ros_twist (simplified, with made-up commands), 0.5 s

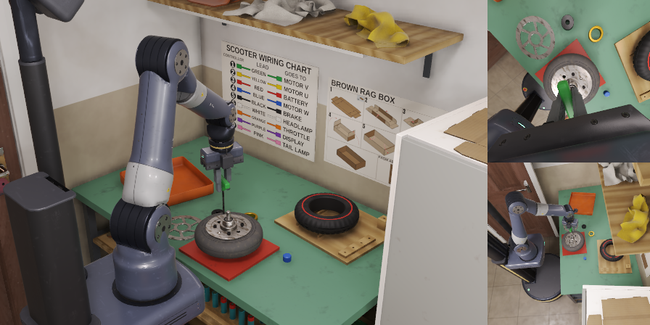R 427 132 204, 1 0 -100, 94 -33 1, 15. Base. Camera -595 -1011 1060, 62 64 -45, 72 -70 -1

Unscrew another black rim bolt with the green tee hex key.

twist: {linear: {x: -0.020, y: -0.002, z: 0.002}, angular: {x: 0.01, y: 0.01, z: -2.11}}
gripper: {position: 0.000}
cmd_vel: {linear: {x: 0.000, y: 0.000}, angular: {z: 0.000}}
